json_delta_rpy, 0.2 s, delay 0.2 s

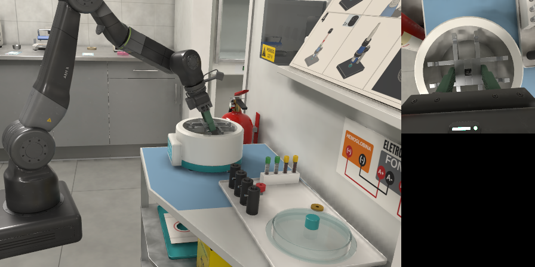R 621 -24 131, 38 -11 -92, -27 -96 1, 51. Base. Camera -16 -1128 532, 45 83 -32, 88 -46 5

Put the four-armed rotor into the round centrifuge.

{"arm": {"position": {"x": 0.3, "y": -0.6, "z": -5.1}, "grip": 0.34}}
